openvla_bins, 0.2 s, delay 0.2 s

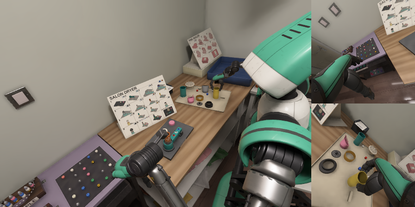R 467 -114 1236, 14 79 59, -77 -29 57, 36, tips 15 21 124, 24 72 125, 6 72 125, -10 41 61, -21 40 55. L -73 254 557, 15 79 59, 84 21 -49, 96, tips 15 12 123, 21 -106 124, 4 -106 125, -13 -107 122, -28 -104 102. Base. Camera 799, -15 -79 -59

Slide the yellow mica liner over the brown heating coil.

116 122 110 128 128 128 58 128 128 128 128 128 128 128 128 128 128 129 127 128 129 127 128 128 128 128 128 128 255 128 128 128 128 128 128 128 128 128 128 128 128 128 128 128 128 128 128
